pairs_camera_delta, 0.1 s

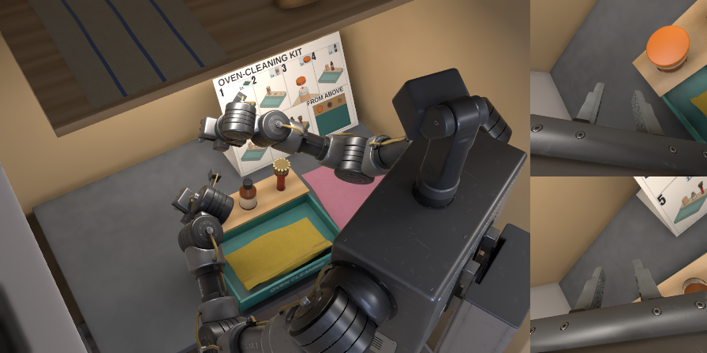R -139 -93 1701, -38 16 91, 92 20 35, 40. L -194 88 1633, -38 12 92, 77 59 24, 40. Base. Camera 2306, 1 -64 -77

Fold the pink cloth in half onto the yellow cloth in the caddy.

R: position x=+17 y=+15 z=+34 rotation rx=-10.9 ry=+8.5 rz=+8.5 | L: position x=+0 y=+0 z=+0 | base forward=+0 left=+0 turn_left=+0.0
